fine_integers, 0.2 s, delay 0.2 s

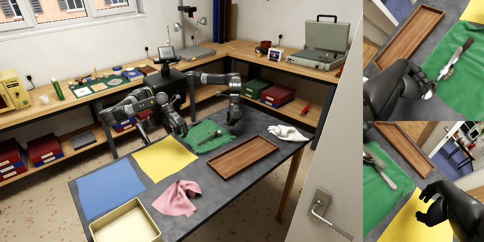R 500 -207 111, 0 0 -100, 99 16 0, 30, tips 15 24 124, 24 69 125, 6 69 125, -10 40 66, -21 39 59. L 569 101 75, -35 0 -94, -85 43 32, 0, tips 15 -40 123, 22 -54 124, 5 -49 124, -10 -43 56, -22 -42 51. Base. Camera 1319 -738 823, -70 46 -54, 59 80 -8
50029,-20726,11115,-20347,-23932,48,2978,1461,2440,12391,2404,6934,12536,600,6902,12527,-957,4047,6557,-2122,3881,5931,56860,10127,7536,15107,-23914,-2783,0,1541,-3972,12307,2217,-5437,12383,533,-4873,12385,-1046,-4263,5610,-2192,-4203,5051,0,0,0

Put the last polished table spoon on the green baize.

50031,-20754,11105,-20351,-23938,52,2974,1458,2450,12392,2401,6885,12535,594,6852,12519,-963,4097,6509,-2101,3883,5936,56384,5370,7061,14944,-23633,-3102,0,1217,-5110,11873,2139,-4872,12163,577,-4197,12097,-1071,-4266,5583,-2151,-4204,5036,1,1,-1
